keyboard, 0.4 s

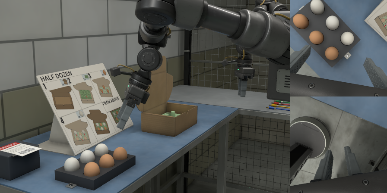R 426 328 1649, -3 100 0, -7 0 100, 25. L -75 311 1144, -43 90 -6, -7 3 100, 110. Base. Camera 1308, 0 20 98, 100 0 0

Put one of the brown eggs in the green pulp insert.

L> a1 f3 s11 i1 q4
